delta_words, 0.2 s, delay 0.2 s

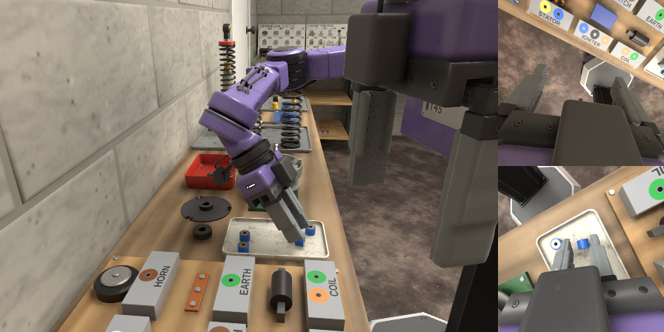R 76 316 494, 52 83 -19, -39 3 -92, 27. L 104 112 210, 0 100 0, -18 0 98, 94. Base. Camera 352, 0 38 92, 100 1 0

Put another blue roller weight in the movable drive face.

R right 3 up 15 near 3 tipaway 23 cw 38 tipleft 8 L right 0 B500500500
